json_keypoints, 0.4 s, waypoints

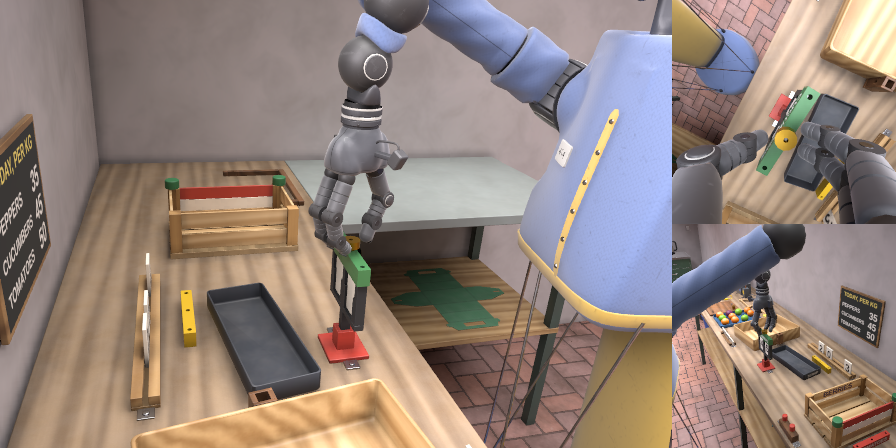R 572 135 212, 0 0 -100, 78 62 0, 40, tips 0 -32 176, 15 31 178, -15 29 178. Base. Camera 681 945 560, -9 -92 -38, -100 8 6
{"arm": {"points": [572.2, 134.8, 331.8, 548.3, 116.5, 211.8, 595.2, 153.6, 211.7], "thumb": [0.0, -32.1, 175.6], "index": [15.2, 31.0, 177.6], "middle": [-15.2, 29.4, 177.5]}, "base": [0.0, 0.0, 0.000]}

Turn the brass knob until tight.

{"arm": {"points": [571.9, 135.2, 341.2, 547.3, 116.3, 221.3, 595.6, 154.6, 221.1], "thumb": [0.0, -32.6, 176.6], "index": [15.2, 31.8, 178.5], "middle": [-15.2, 31.5, 178.5]}, "base": [0.0, -0.5, 0.000]}
